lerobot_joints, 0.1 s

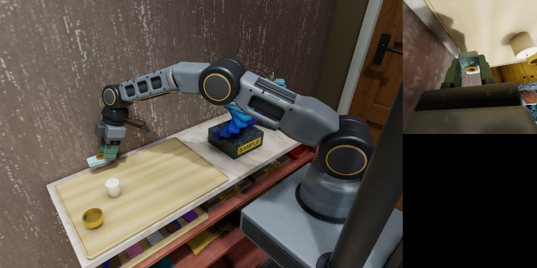R joints -28 62 50 20 57 -64, 614 355 81, 4 34 -94, -99 13 0, 35. Torso joints 451. Base. Camera -124 563 581, 66 -53 -53, -63 -78 -1
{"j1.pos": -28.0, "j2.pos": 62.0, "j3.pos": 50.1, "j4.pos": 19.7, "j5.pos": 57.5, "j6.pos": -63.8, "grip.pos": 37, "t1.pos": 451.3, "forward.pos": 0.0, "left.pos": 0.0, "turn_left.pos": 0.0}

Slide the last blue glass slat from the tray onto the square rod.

{"j1.pos": -25.7, "j2.pos": 53.2, "j3.pos": 58.7, "j4.pos": 20.1, "j5.pos": 58.3, "j6.pos": -65.2, "grip.pos": 1, "t1.pos": 451.3, "forward.pos": 0.0, "left.pos": 0.0, "turn_left.pos": 0.0}
